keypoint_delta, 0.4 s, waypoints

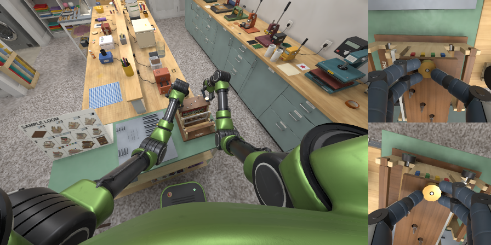R 163 676 623, 0 100 0, 62 0 -79, 21, tips 0 -18 144, 12 22 147, -12 19 147. L -36 673 559, 0 100 1, -24 -1 97, 12, tips 0 10 140, 12 -21 146, -12 -17 147. Base. Camera 899, 0 85 52, 100 0 0

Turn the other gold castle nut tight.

R500500500495500505503500494t500496500i500502500m500504500 L498502500499500508503499491t500507501i500499499m500498499 B500500500
